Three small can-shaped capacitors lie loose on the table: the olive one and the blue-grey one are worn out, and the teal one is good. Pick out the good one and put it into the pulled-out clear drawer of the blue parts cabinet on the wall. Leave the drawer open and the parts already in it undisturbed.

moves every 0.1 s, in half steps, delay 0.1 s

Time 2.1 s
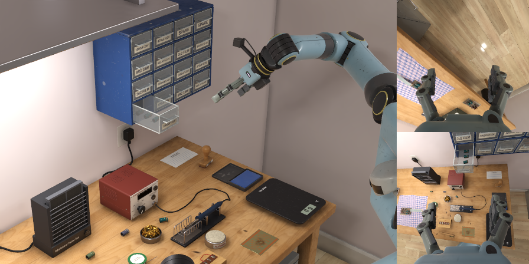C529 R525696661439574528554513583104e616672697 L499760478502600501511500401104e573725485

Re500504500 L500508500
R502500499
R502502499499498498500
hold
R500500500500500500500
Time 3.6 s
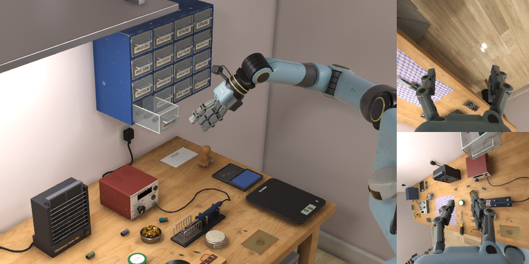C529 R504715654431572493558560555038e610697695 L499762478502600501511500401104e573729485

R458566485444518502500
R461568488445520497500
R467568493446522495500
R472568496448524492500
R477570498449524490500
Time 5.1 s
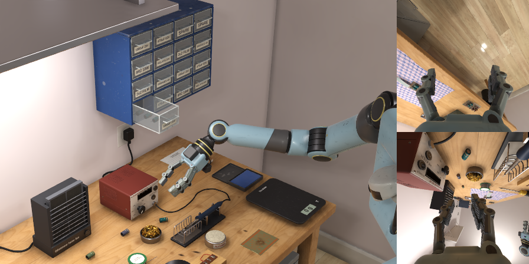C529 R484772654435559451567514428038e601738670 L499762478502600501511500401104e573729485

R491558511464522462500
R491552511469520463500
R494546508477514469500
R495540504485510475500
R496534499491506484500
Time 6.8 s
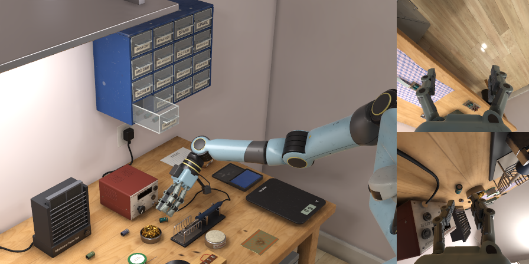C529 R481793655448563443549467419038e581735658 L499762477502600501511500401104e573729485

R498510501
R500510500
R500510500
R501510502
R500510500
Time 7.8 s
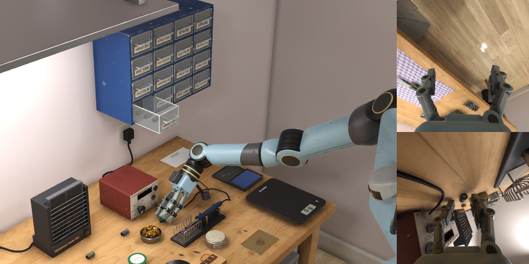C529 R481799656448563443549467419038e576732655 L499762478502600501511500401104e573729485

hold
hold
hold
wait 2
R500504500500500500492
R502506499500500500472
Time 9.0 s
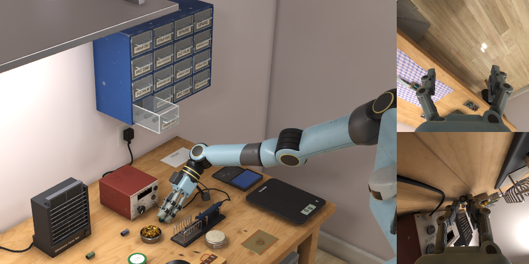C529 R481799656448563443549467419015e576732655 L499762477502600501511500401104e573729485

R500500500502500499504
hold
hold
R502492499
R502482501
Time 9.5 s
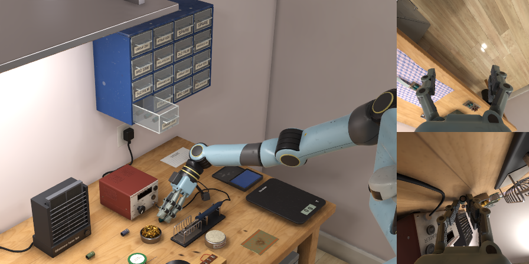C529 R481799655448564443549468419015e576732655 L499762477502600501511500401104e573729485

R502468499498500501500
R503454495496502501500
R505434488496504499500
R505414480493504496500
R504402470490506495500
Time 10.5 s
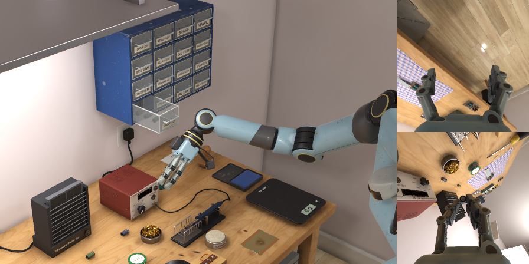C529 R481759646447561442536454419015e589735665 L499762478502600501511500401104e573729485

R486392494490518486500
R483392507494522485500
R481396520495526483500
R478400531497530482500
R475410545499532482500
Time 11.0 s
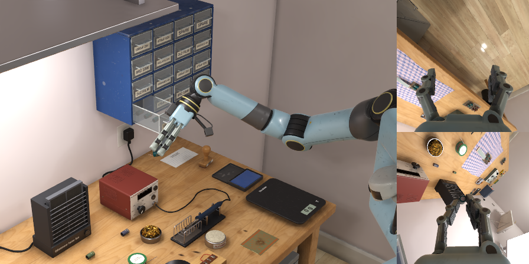C529 R476731647445565449512445417015e582726667 L499762478502600501511500401104e573729485

R478420554501534481500
R484432559503532480500
R487442562505532480500
R492454565506532477500
R498462565505530476500
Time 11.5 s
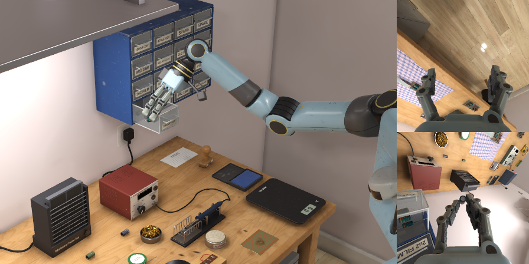C529 R471712662445576466477447418015e569712664 L499762478502600501511500401104e573729485

R505472561507528475500
R511482559509526473500
R515494558511524472500
R517502553511520472500
R520512546511516474500
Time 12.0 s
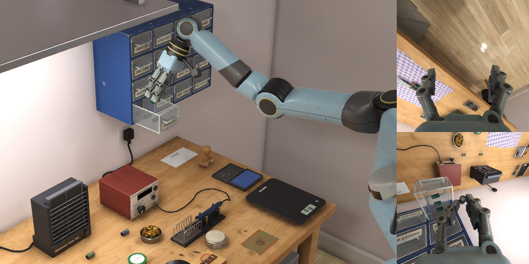C529 R473707679460590483447462424015e560695660 L499762477502600501511500401104e573729485

R519520538510510478500
R515526531510506485500
R511526522507504490500
R505516511505502494500
hold
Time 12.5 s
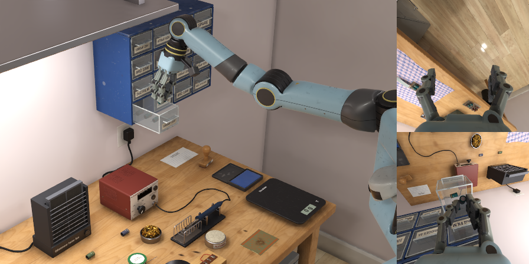C529 R477712687473596493436477427015e558687658 L499762478502600501511500401104e573729485

hold
hold
R501504502500498500500
R499510502500494500500
R499518502
R500528500
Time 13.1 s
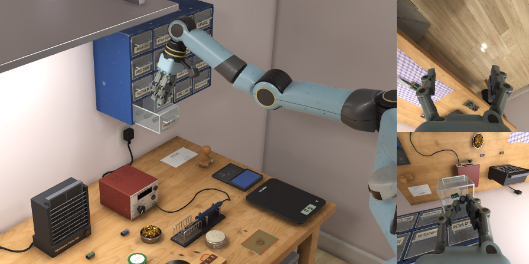C529 R477713688474596493437477426015e558687658 L499762478502600501511500401104e573729485

R500534500
R500536500
R500534500
R502530499
R502524499
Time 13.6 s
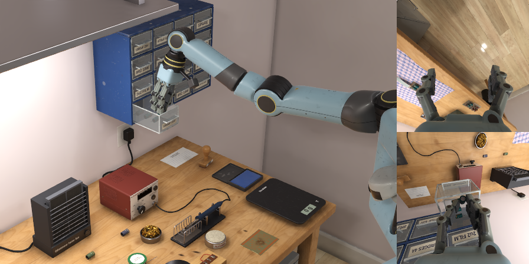C529 R477722688474596493438477425015e559693658 L499762478502600501511500401104e573729485

R502520499
R500516500
R500510500
hold
R502500499
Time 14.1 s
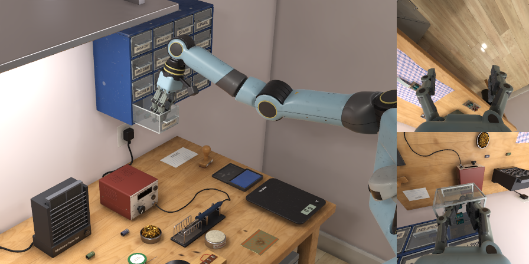C529 R477728688474596493438477425015e560696659 L499762478502600501511500401104e573729485

hold
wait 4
R502498501
hold
R502498499
hold
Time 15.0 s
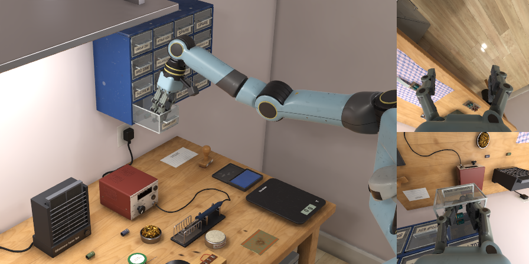C529 R477728688474596493438477425015e560697659 L499762478502600501511500401104e573729485

hold
R500498500500500500510
R500498500500500500506
R502498499
hold
R502492501
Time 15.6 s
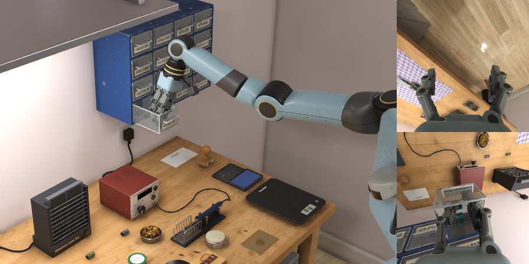C529 R477728688474596493438477425021e560697659 L499762478502600501511500401104e573729485

R502478499
R502460499
R500444500
R504438499501500502500
R510436493502500506500
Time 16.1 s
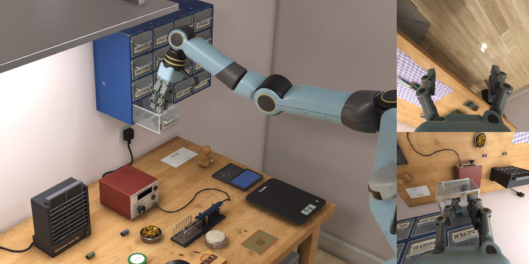C529 R477718688474596492438477425021e559692658 L499762477502600501511500401104e573729485

R521448492505500511539
R533468486509500518500
R543486481511500524500
R557492473511500524500
R570492467511500524500
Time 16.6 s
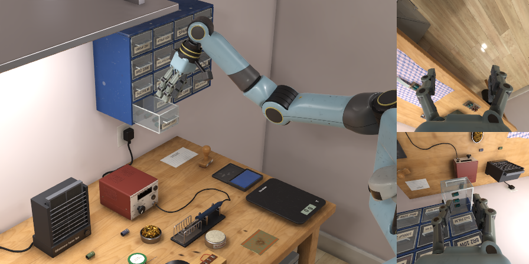C529 R485709684459591500441474424051e566703665 L499762478502600501511500401104e573729485

R571496465511498522500
R563498467507498517500
R550500471503498512500
R538500479503498510500
R523500487
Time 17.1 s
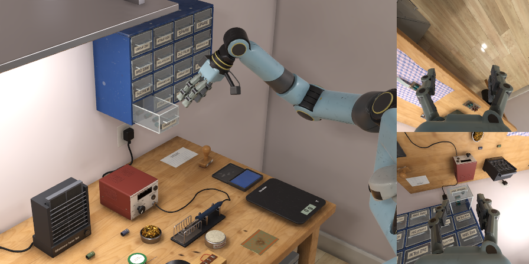C529 R500708676444583508446471421060e592710684 L499762477502600501511500401104e573729485

R510500493
R501500498
hold
hold
hold
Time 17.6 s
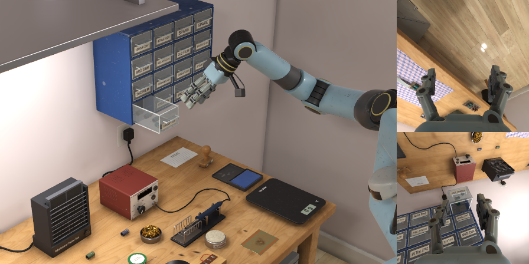C529 R502708675443582508446470421060e598706688 L499762478502600501511500401104e573729485

hold
hold
hold
hold
hold
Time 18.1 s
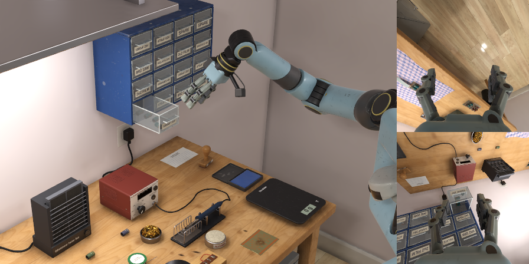C529 R503708675443582508446470421060e598706688 L499762478502600501511500401104e573729485

hold
hold
hold
hold
hold
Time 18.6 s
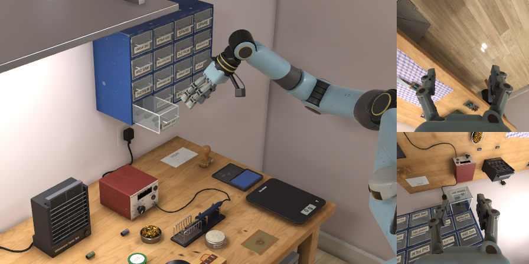C529 R503708675443582508446470421060e598706688 L499762478502600501511500401104e573729485

done
